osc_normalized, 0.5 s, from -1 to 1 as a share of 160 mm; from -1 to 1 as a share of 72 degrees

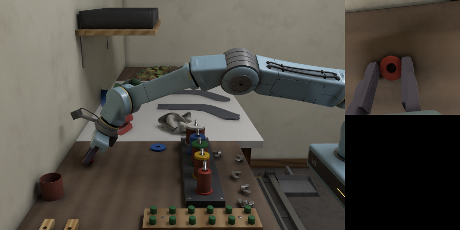R 871 -5 16, 56 7 -83, 13 -99 0, 31. Base. Camera 635 910 444, -1 -95 -32, -100 1 0

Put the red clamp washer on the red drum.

[-0.218, 0.144, 0.271, 0.000, -0.002, 0.093, 0.41, 0.000, 0.000, 0.000]
